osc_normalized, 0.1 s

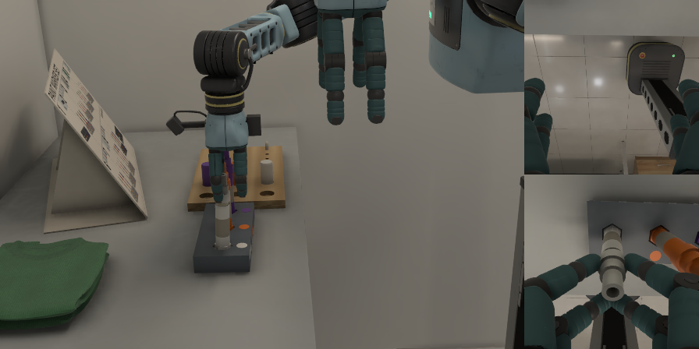R 446 20 131, 0 0 -100, 3 -100 0, 17, tips 19 -16 129, 19 17 130, -19 5 126, -19 -5 127. L 292 361 377, 0 0 -100, 0 -100 0, 112, tips 19 66 131, 19 -66 131, -19 -66 131, -19 66 131. Base. Camera 362 1048 560, 3 -93 -37, -100 -2 -4

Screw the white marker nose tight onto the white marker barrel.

[0.015, 0.022, 0.000, 0.000, -0.001, -0.343, 0.96, 0.000, 0.000, 0.000, 0.000, 0.000, 0.000, 0.000, 0.000, 0.000, 0.000, 0.000, 0.000, 0.000, 0.000, 0.000, 0.000, 0.000, 0.000, -1.00, 0.000, 0.000, 0.000, 0.000, 0.000, 0.000, 0.000, 0.000, 0.000, 0.000, 0.000, 0.000, 0.000, 0.000, 0.000]
